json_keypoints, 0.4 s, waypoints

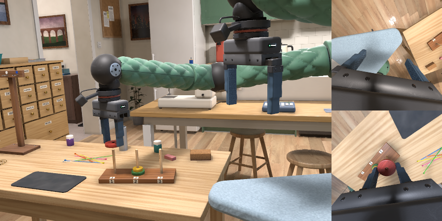R 993 -416 117, -1 0 -100, 40 -91 -1, 49. L 824 -11 266, 0 0 -100, 0 -100 0, 110. Camera 1224 469 380, -41 -89 -20, -90 43 -5
{"right": {"points": [993.7, -416.8, 237.1, 979.1, -385.0, 117.3, 1006.8, -447.7, 116.8]}, "left": {"points": [824.0, -10.9, 386.1, 824.0, -75.6, 266.0, 823.9, 54.4, 266.3]}}

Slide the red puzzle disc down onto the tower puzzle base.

{"right": {"points": [993.8, -417.2, 230.3, 982.3, -391.5, 110.3, 1005.0, -442.7, 110.3]}, "left": {"points": [823.9, -11.2, 386.2, 823.9, -75.8, 266.0, 823.8, 54.2, 266.5]}}
